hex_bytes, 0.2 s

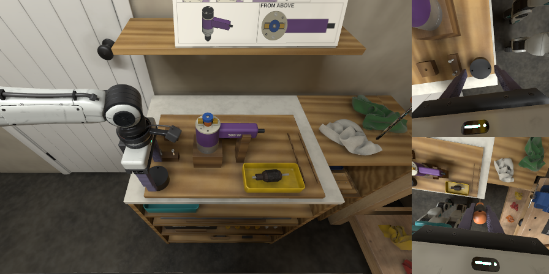R 374 172 258, 0 100 0, 100 0 0, 32. L -148 492 253, 0 100 0, -1 0 -100, 83. Base. Head 0 52. Camera 563, 0 79 62, 100 0 0

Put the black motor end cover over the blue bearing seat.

800800800800800800FFC8008018748008008005AE800800800800800
